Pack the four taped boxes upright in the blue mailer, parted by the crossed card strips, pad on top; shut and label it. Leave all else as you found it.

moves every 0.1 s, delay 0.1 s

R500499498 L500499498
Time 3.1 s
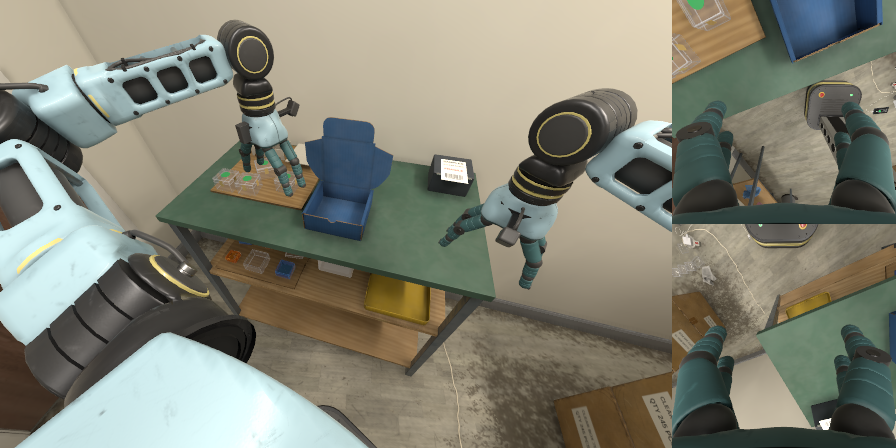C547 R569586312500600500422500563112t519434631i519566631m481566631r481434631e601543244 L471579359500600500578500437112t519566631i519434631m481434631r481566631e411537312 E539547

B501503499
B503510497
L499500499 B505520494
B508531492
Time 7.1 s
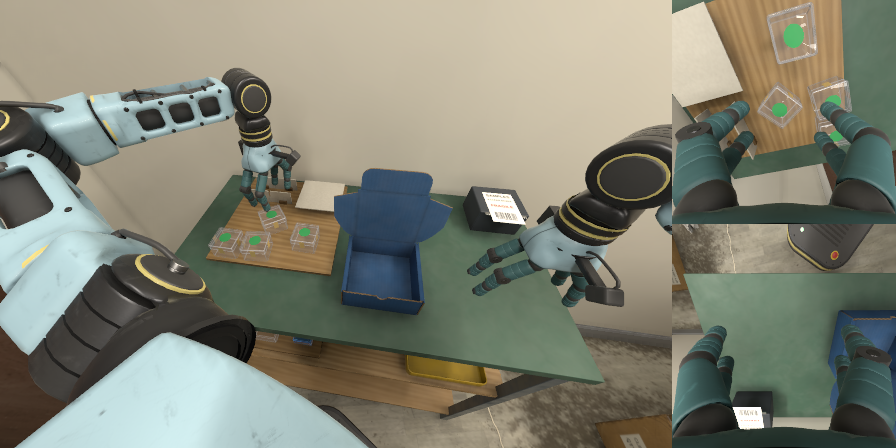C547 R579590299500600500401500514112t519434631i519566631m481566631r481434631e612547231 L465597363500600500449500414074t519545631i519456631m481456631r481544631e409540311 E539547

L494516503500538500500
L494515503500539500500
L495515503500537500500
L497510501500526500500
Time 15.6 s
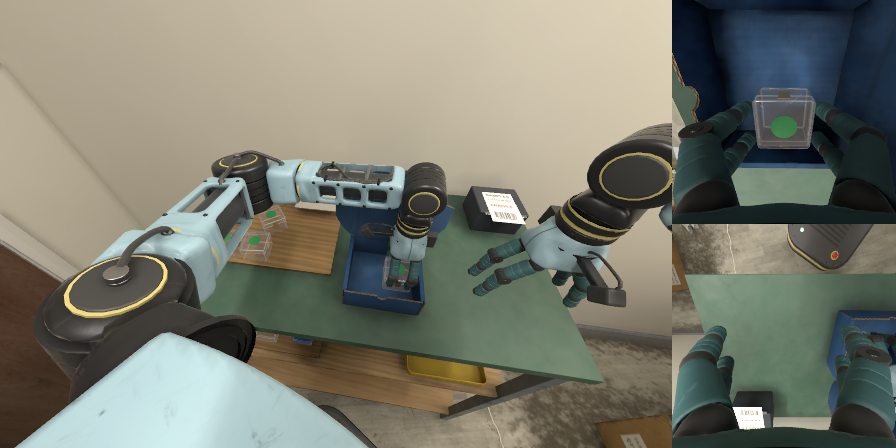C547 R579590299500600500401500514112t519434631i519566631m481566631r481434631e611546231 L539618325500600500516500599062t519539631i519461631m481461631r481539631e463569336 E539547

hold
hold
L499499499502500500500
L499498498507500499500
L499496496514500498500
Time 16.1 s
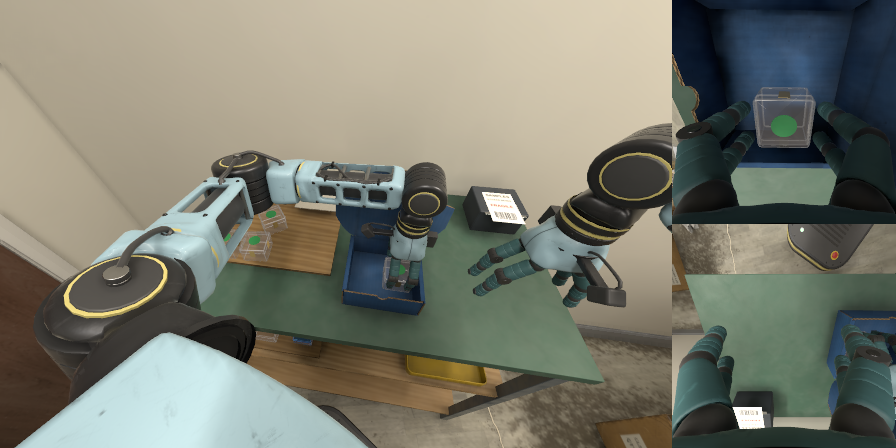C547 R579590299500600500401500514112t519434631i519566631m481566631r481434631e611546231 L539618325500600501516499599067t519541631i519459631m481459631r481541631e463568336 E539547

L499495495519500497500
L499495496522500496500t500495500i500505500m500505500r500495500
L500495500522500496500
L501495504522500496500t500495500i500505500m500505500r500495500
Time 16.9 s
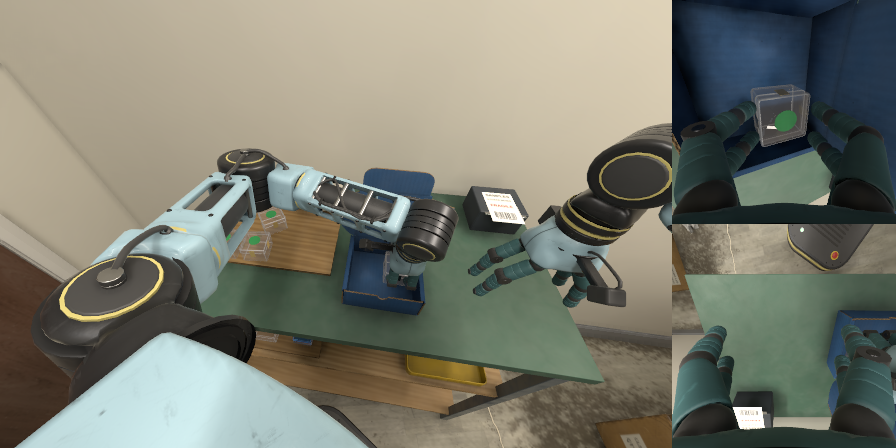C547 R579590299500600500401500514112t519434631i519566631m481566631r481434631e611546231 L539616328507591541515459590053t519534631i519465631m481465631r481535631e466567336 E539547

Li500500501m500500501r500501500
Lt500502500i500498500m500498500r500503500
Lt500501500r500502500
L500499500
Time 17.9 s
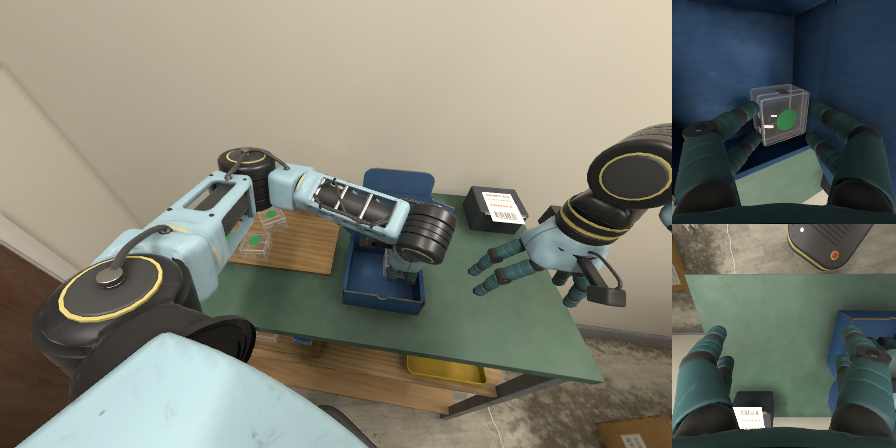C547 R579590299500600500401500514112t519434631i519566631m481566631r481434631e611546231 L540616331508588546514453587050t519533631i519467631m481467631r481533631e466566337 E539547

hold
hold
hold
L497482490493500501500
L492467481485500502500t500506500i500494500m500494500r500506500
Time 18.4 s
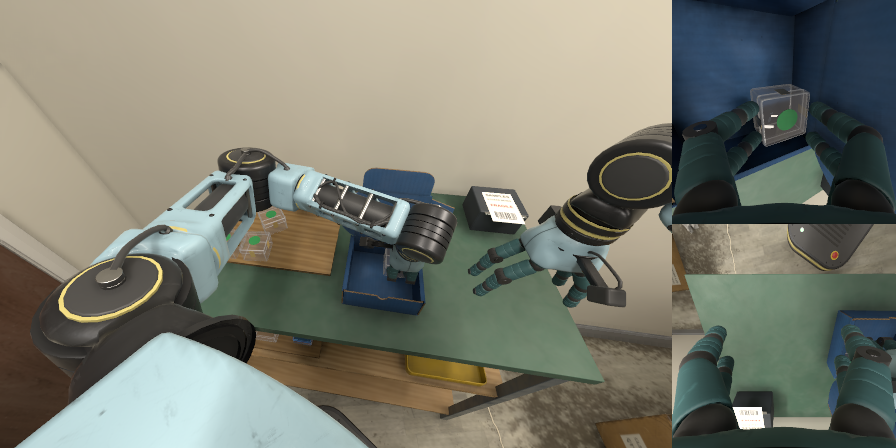C547 R579590299500600500401500514112t519434631i519566631m481566631r481434631e611546231 L540615331507589545514455588050t519533631i519467631m481467631r481533631e466566337 E539547

L481464474478499503500t500513500i500487500m500487500r500513500
L468474474476497503500t500511500e476490501
L454487485481493502500
L443494498487490501500r500503500
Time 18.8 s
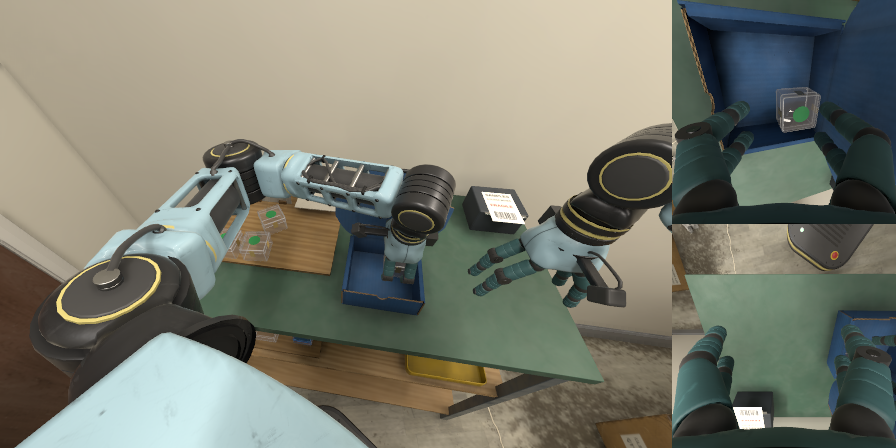C547 R579590299500600500401500514112t519434631i519566631m481566631r481434631e611546231 L531606323504597523512477597073t519545631i519456631m481456631r481544631e458563337 E539547

L436498508492488500500
L433500511494487500500
L433500513495486500500
L434500515496486501500
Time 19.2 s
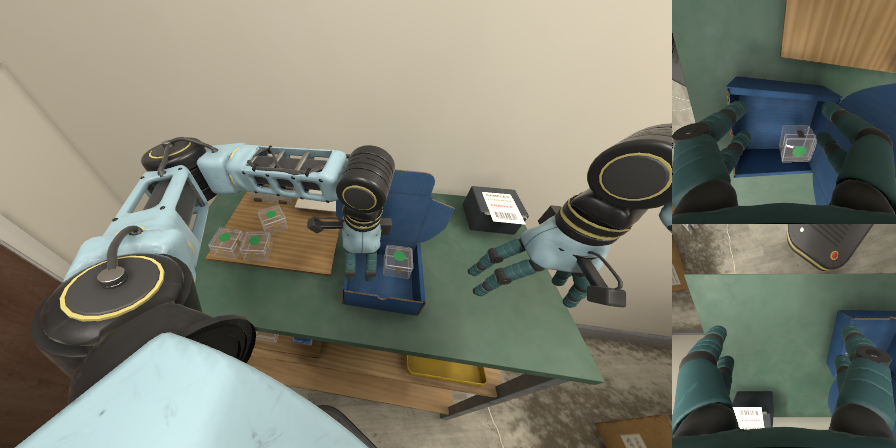C547 R579590299500600500401500514112t519434631i519566631m481566631r481434631e611546231 L513605325503599516500484599074t519545631i519455631m481455631r481545631e441561334 E539547

L438500521496486501500
L442500527496487501500
L447500536496487500500
L451500543496487500500
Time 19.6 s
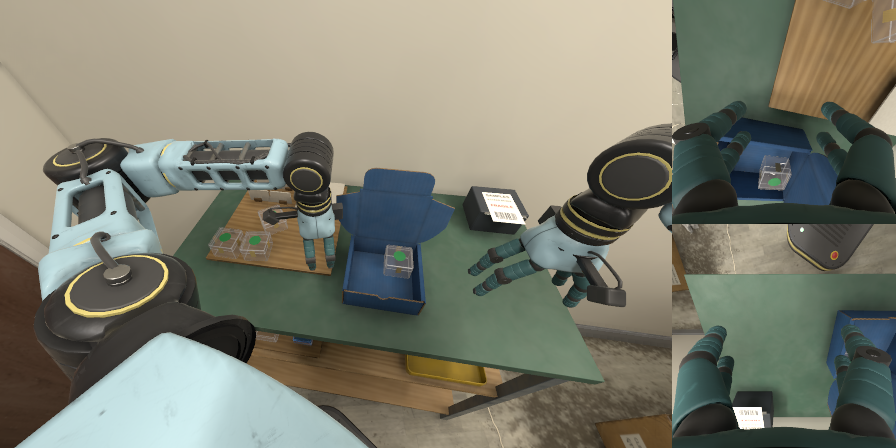C547 R579590299500600500401500514112t519434631i519566631m481566631r481434631e612546231 L493606333501599511485489598074t519545631i519455631m481455631r481545631e419556323 E539547

L454500548496486500500
L456499551496486500500
L457499552496486500500
L457500552496487500500
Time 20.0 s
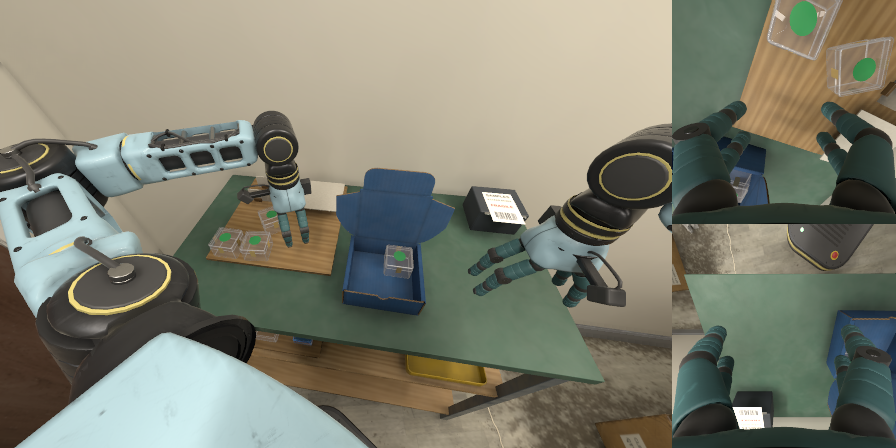C547 R579590299500600500401500514112t519434631i519566631m481566631r481434631e612546231 L476606351500600504468496595074t519545631i519455631m481455631r481545631e408551312 E539547

L458500552497487500500
L460500549497488500500
L471500535498491500500
hold
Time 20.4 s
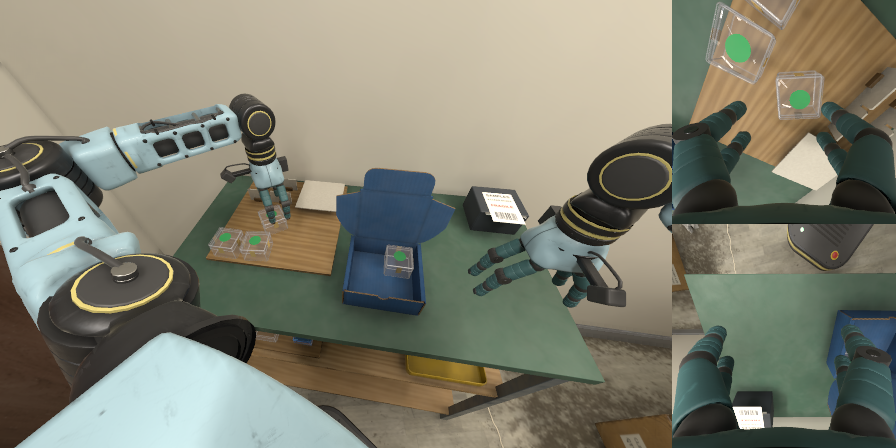C547 R579590299500600500401500514112t519434631i519566631m481566631r481434631e612546231 L463606367501600499456501590074t519545631i519455631m481455631r481545631e409551312 E539547

hold
hold
hold
hold
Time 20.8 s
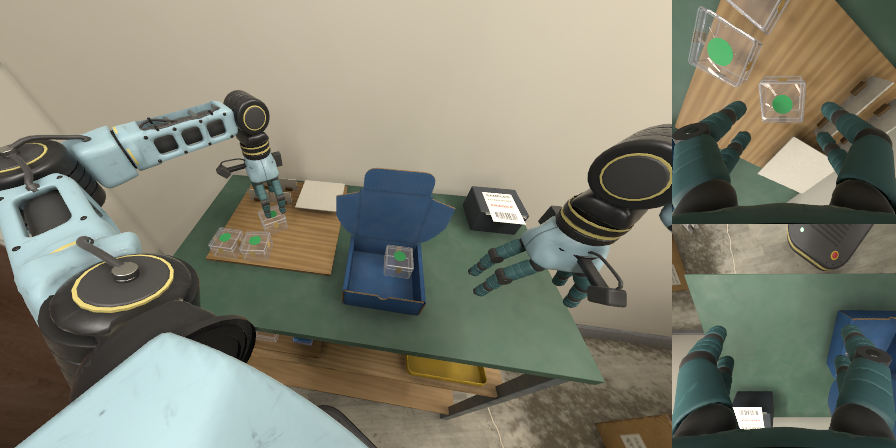C547 R579590299500600500401500514112t519434631i519566631m481566631r481434631e612546231 L462606369500600500454500589074t519545631i519455631m481455631r481545631e409551313 E539547

L500499499
L500501499
L501509498
L502518496
L502524496
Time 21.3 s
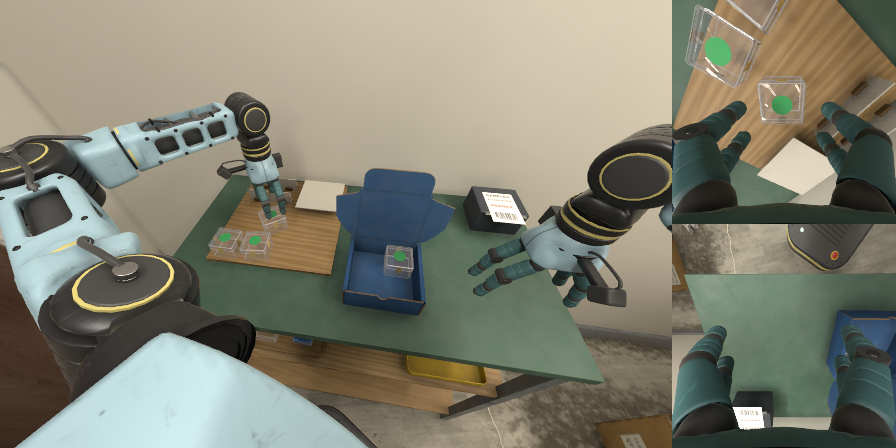C547 R579590299500600500401500514112t519434631i519566631m481566631r481434631e612546231 L462608369500600500454500589074t519545631i519455631m481455631r481545631e409551313 E539547

L501525497
L500522498
L500517498
L500511498
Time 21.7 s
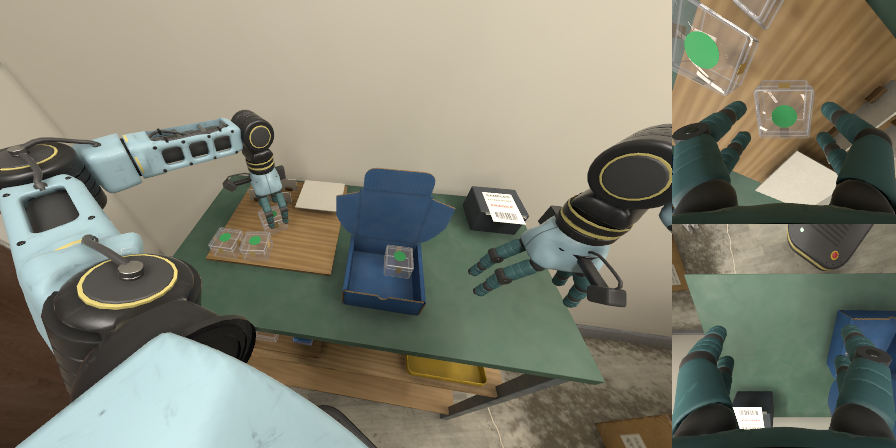C547 R579590299500600500401500514112t519434631i519566631m481566631r481434631e612546231 L462617368500600500454501589074t519545631i519455631m481455631r481545631e409552313 E539547

hold
hold
Lt500494500i500506500m500506500r500495500
hold
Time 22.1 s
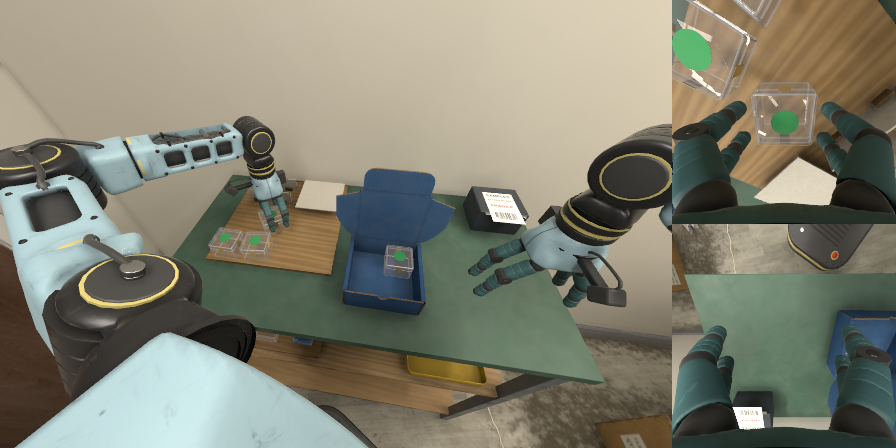C547 R579590299500600500401500514112t519434631i519566631m481566631r481434631e612546231 L462618368500600500454500589072t519544631i519455631m481455631r481545631e409552313 E539547

Lt500494500r500495500
Lt500495500i500505500m500505500r500495500
Lt500495500i500505500m500505500r500495500
Lt500495500i500505500m500505500r500495500
Lt500501500i500500501m500501500r500495500
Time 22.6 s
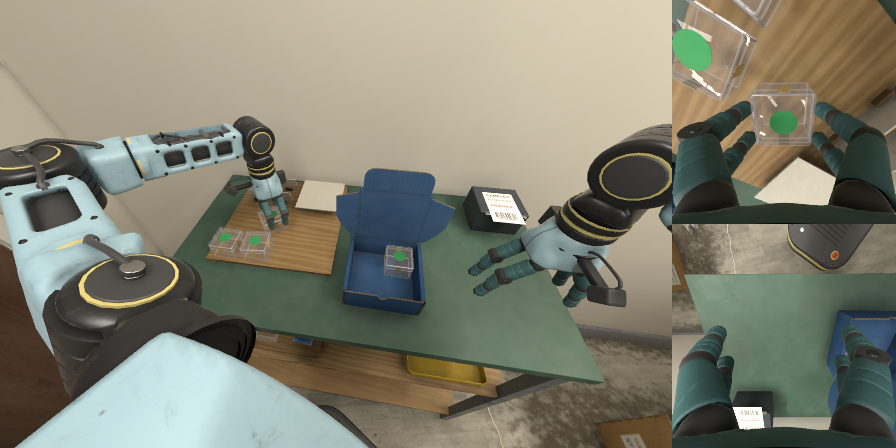C547 R579590299500600500401500514112t519434631i519566631m481566631r481434631e612546231 L462618368500600500454500589060t519537631i519461631m481462631r481537631e409552313 E539547

Lt500497500i500505500m500505500
Lt500493499i500511499m500511499r500491499
Lt500490499i500516498m500515498r500486498
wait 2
L500476499
L502456497
L510451487500503500500
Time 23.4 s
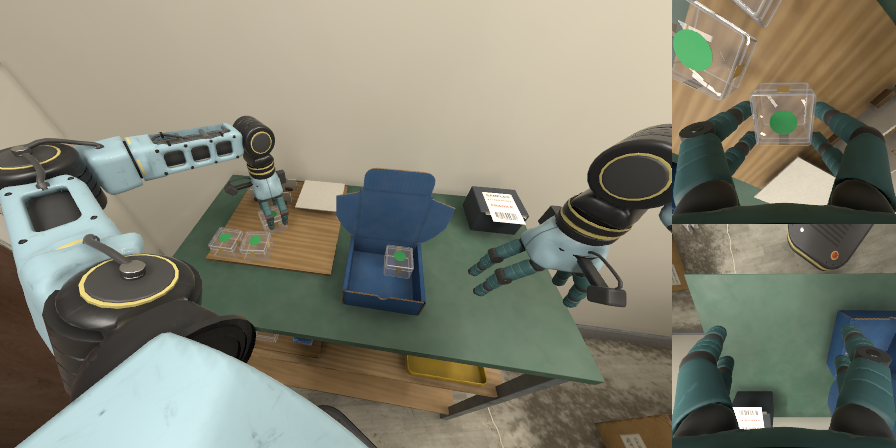C547 R579590299500600500401500514112t519434631i519566631m481566631r481434631e612546231 L462617368500600500454500589057t519536631i519463631m481463631r481537631e409552313 E539547

L520462473500507500500
L532478460500512500500
L539489451500515500500
L543496445500516500500
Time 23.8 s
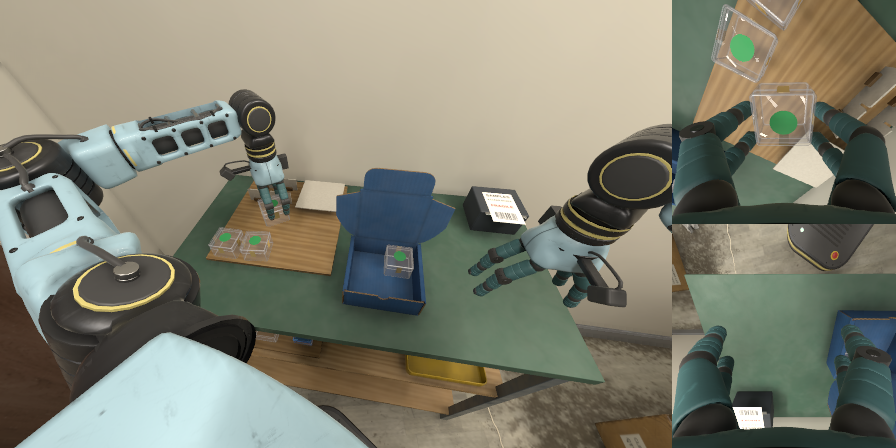C547 R579590299500600500401500514112t519434631i519566631m481566631r481434631e612546231 L467603362500600500460500592057t519536631i519463631m481463631r481537631e408551312 E539547

L545499443500517500500
L546500443499517500500
L547500445499517500500
Re499500501 L550500452499517500500e533513530
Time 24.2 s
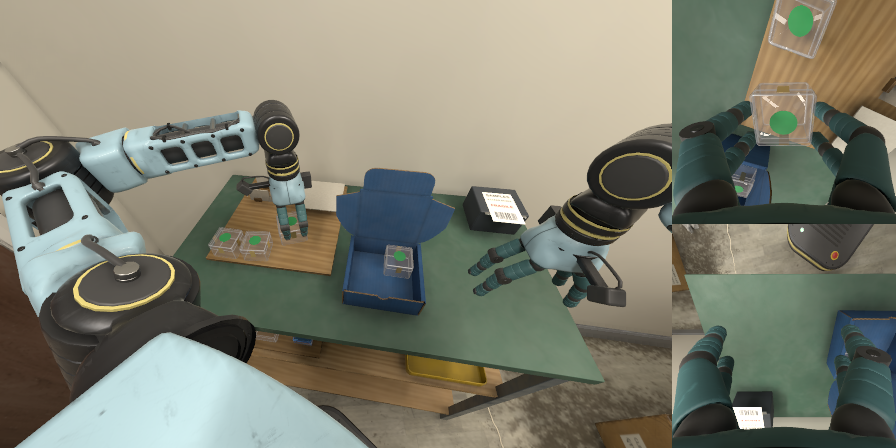C547 R579590299500600500401500514112t519434631i519566631m481566631r481434631e612546231 L484603342500600501480499598057t519536631i519463631m481463631r481537631e413553317 E539547

L554501460499517500500e543513536
L561500472499517499500e555515538
L565500481499517500500e564516537
L569500489500517499500e571515532
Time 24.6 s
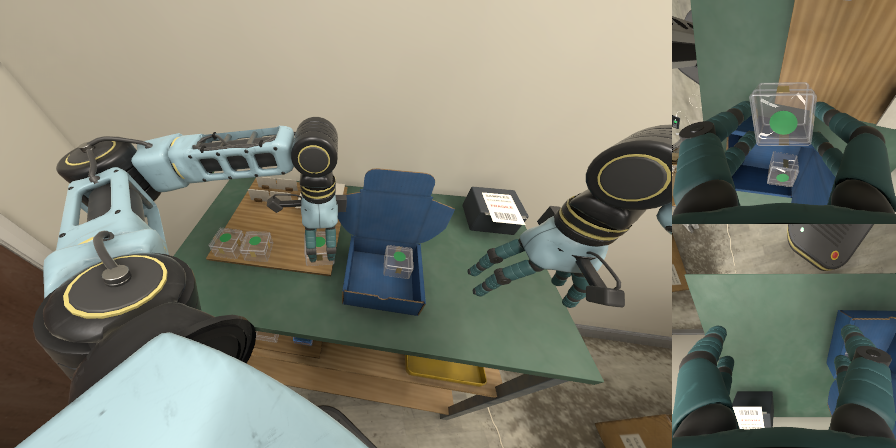C547 R579590299500600500401500514112t519434631i519566631m481566631r481434631e612547231 L502603330500600500499500600057t519536631i519463631m481463631r481537631e429558330 E539547

L567500492500516499500e569510525
L549500495500512499500e551507515
hold
R499499498 L509499498
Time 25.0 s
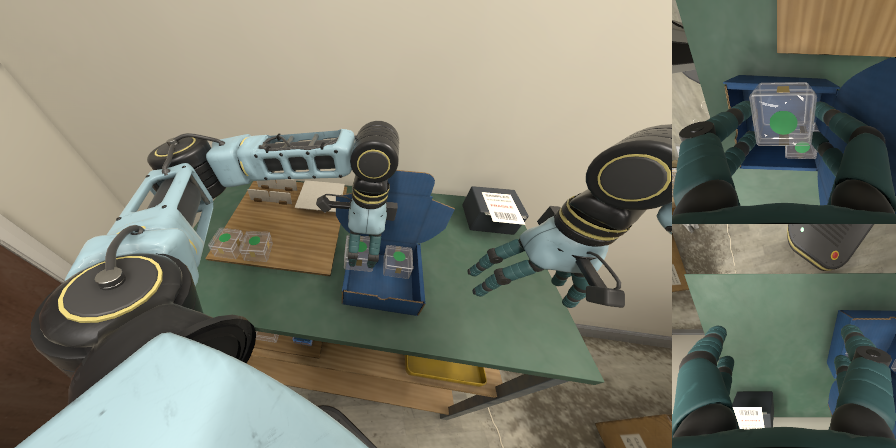C547 R579590299500600500401500514112t519434631i519566631m481566631r481434631e611547231 L521603328499600499515501599057t519536631i519463631m481463631r481537631e447561336 E539547

hold
hold
hold
hold
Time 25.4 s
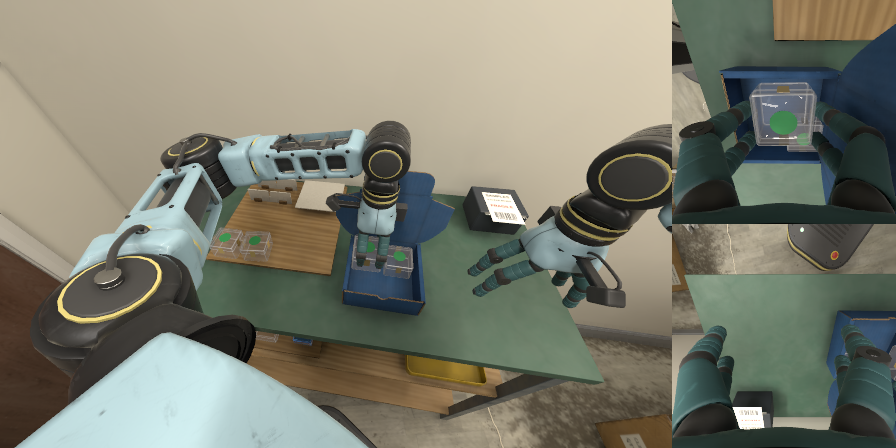C547 R579590299500600500401500514112t519434631i519566631m481566631r481434631e612547231 L523603328500600500517500599057t519536631i519463631m481463631r481537631e448561336 E539547

hold
L499500499
hold
hold
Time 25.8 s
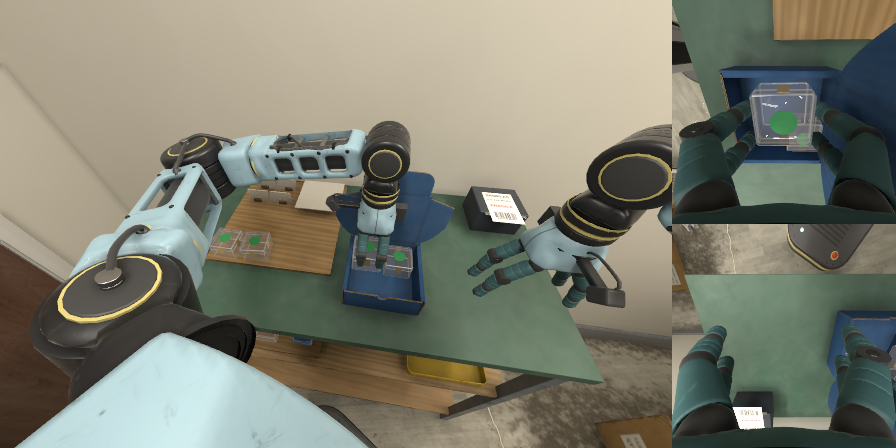C547 R579590299500600500401500514112t519434631i519566631m481566631r481434631e611547231 L522603328500600500516500599057t519536631i519463631m481463631r481537631e447561336 E539547

hold
L502511498
L504523498
L504534497
L503537498
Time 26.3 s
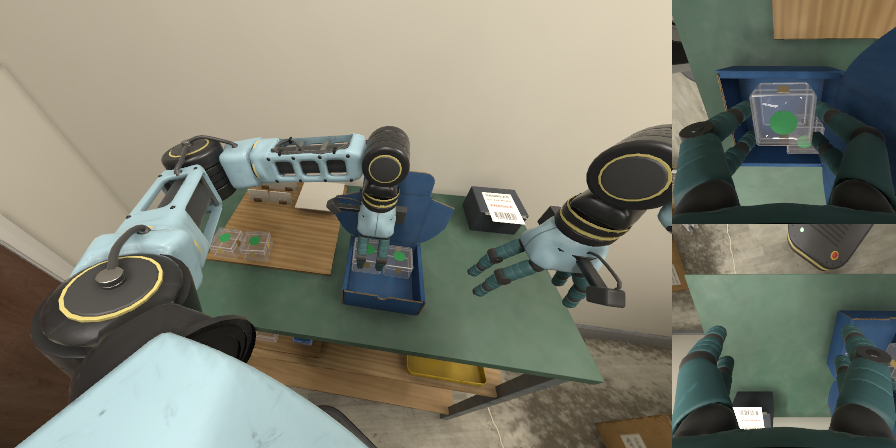C547 R579590299500600500401500514112t519434631i519566631m481566631r481434631e611547231 L523606328500600500516500599057t519536631i519463631m481463631r481537631e448562336 E539547

L501533498
L500527498t500493499i500511499m500510499r500490499
L500516499t500498500i500504500m500503500r500497500
Lt500501500i500499500m500499500r500501500
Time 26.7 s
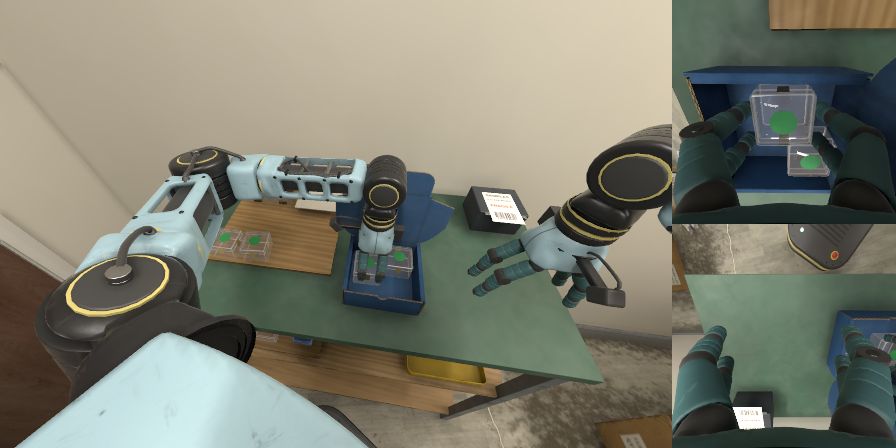C547 R579590299500600500401500514112t519434631i519566631m481566631r481434631e611547231 L524618328500600499517501599057t519536631i519463631m481463631r481537631e448567335 E539547

Lt500503500i500497500m500497500r500503500
Lt500504500i500496500m500496500r500504500
hold
Lt500503500i500499500
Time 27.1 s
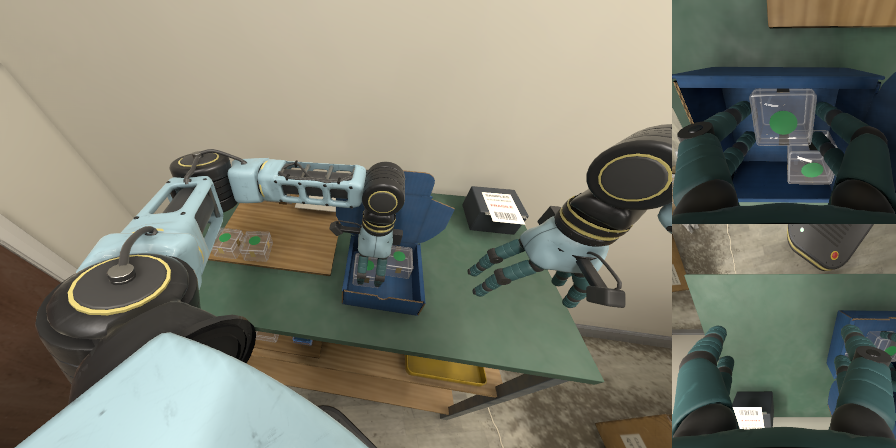C547 R579590299500600500401500514112t519434631i519566631m481566631r481434631e611547231 L524620328500600500517500599064t519540631i519459631m481460631r481540631e448567335 E539547

hold
L500499498502500500500
L499497497508500499500
L499495496515501498500
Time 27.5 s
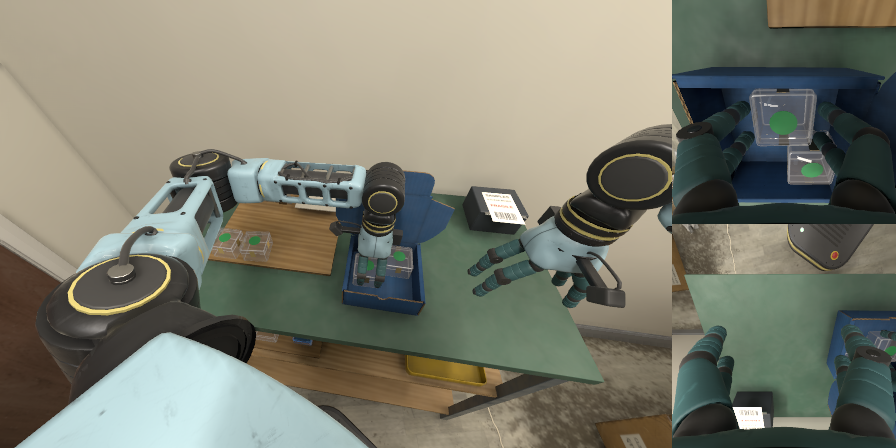C547 R579590299500600500401500514112t519434631i519566631m481566631r481434631e611547231 L524620328500600501516499599067t519542631i519459631m481459631r481541631e448567335 E539547

L499493496520501497500
L500493496522500496500t500495500i500505500m500505500r500495500
L500493500523500496500
L501494505522500496500t500495500i500505500m500505500r500495500
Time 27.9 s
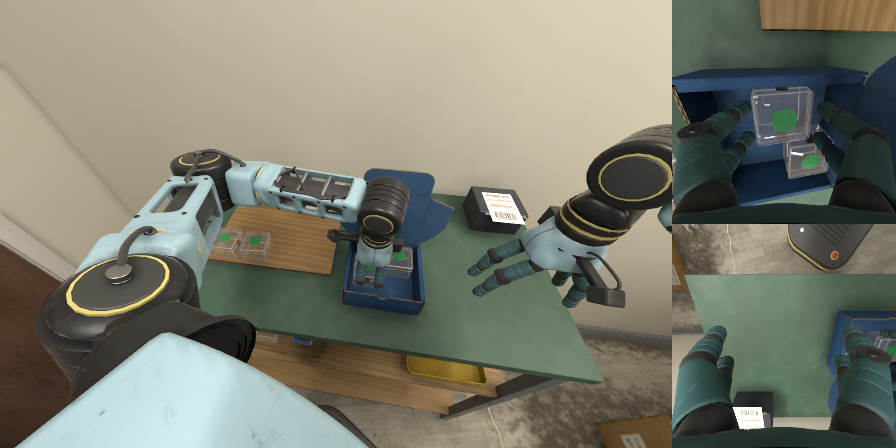C547 R579590299500600500401500514112t519434631i519566631m481566631r481434631e611547231 L524618328504597526516474595061t519538631i519461631m481462631r481538631e448567335 E539547

L502495509520500496500t500495500i500505500m500505500r500495500
L503496510516500497500t500498500i500503500m500503500r500497500
L502498511511500498500t500495500i500508499m500508499r500492499
L502499510506500499500t500498500i500503500m500503500r500497500
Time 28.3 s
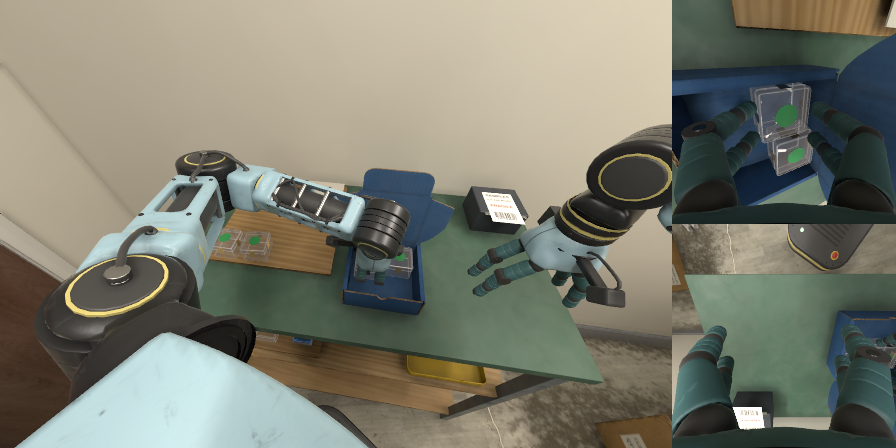C547 R579590299500600500401500514112t519434631i519566631m481566631r481434631e611547231 L525616331507589544515455588051t519534631i519466631m481466631r481533631e450567336 E539547

L501500508t500494499i500508499m500508499r500492499
Lt500501500i500499500m500498500r500502500
hold
hold
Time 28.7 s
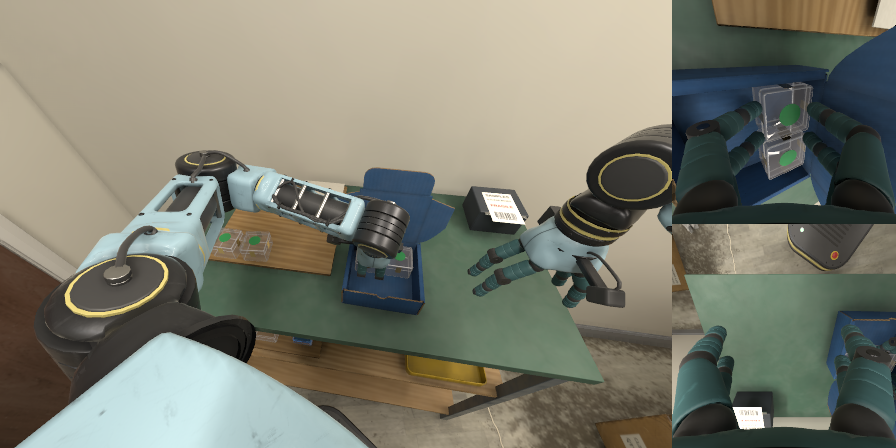C547 R579590299500600500401500514112t519434631i519566631m481566631r481434631e611547231 L525616334508589546515453587047t519532631i519469631m481469631r481531631e449567335 E539547

Li500498500
hold
L498490494497500501500
L495474487490500502500
L487466480482500503500t500512500i500487500m500488500r500512500
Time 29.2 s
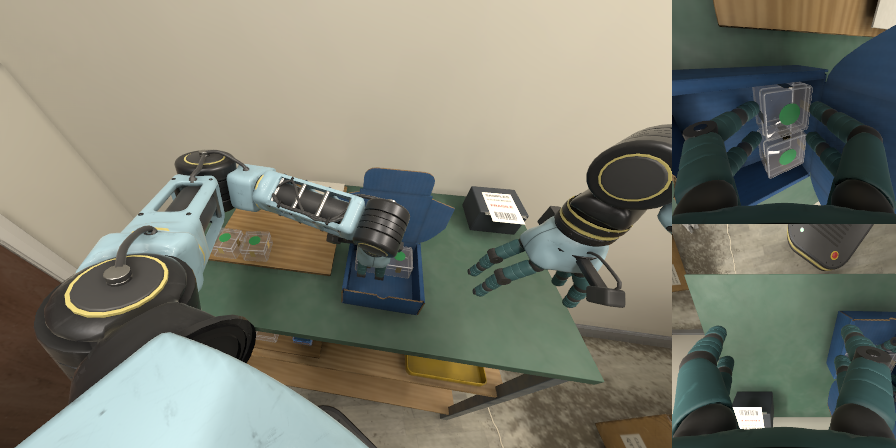C547 R579590299500600500401500514112t519434631i519566631m481566631r481434631e611547231 L525615333507589544515455588050t519533631i519467631m481467631r481533631e449567335 E539547

L475470475477500504500r500513500e477482498
L461481481478499504500m500490500
L449491495483498502500r500505500
L442496508489497502500
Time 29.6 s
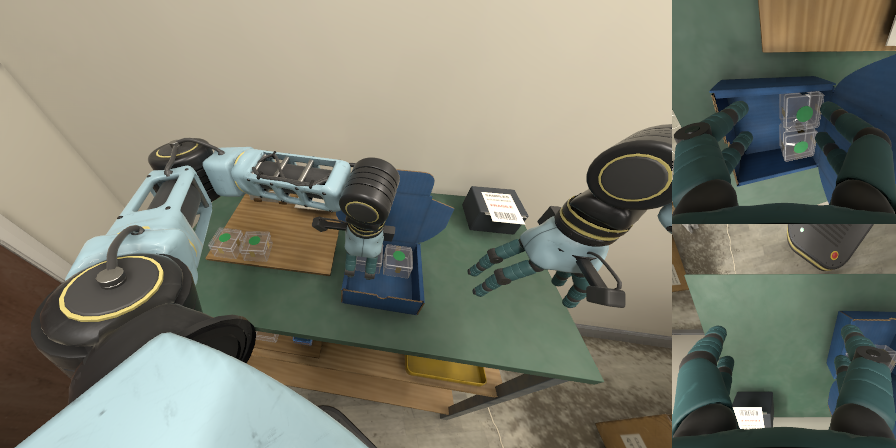C547 R579590299500600500401500514112t519434631i519566631m481566631r481434631e611547231 L514606326504598521516479596073t519545631i519455631m481456631r481545631e438561333 E539547

L438499516492496501500t500501500
L438500519493496501500
L438500520494496501500
L438500520494496502500
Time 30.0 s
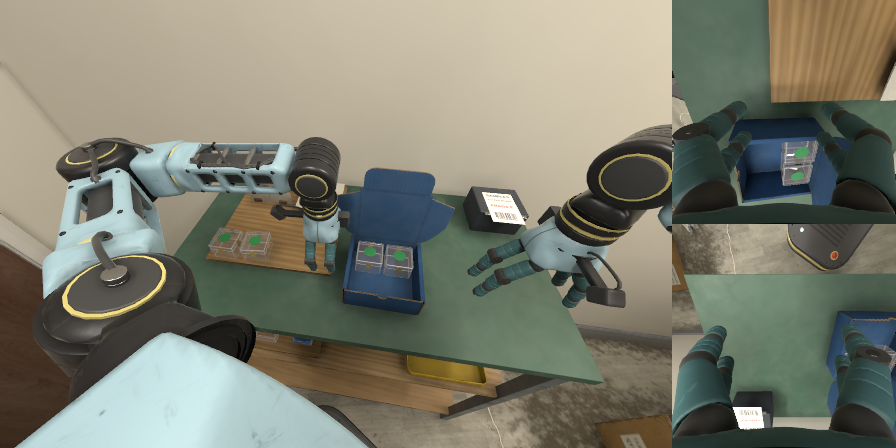C547 R579590299500600500401500514112t519434631i519566631m481566631r481434631e612547231 L496606331503599513512487598074t519545631i519455631m481455631r481545631e421557324 E539547

L438500520495496502500
L438500520495496502500
L438500520495496501500e470487454
L438499520495496501500
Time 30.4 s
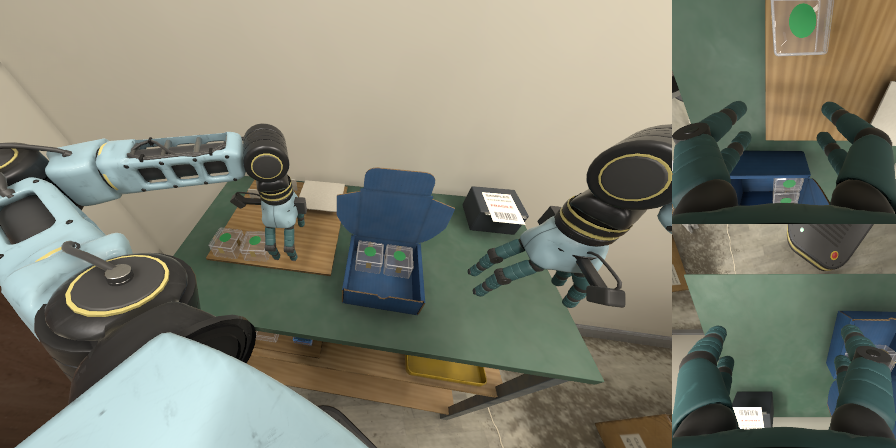C547 R579590299500600500401500514112t519434631i519566631m481566631r481434631e612547231 L476607338501600507508493599074t519545631i519455631m481455631r481546631e405550308 E539547

L438499520495496501500
L449500516495497501500
L468500509
hold
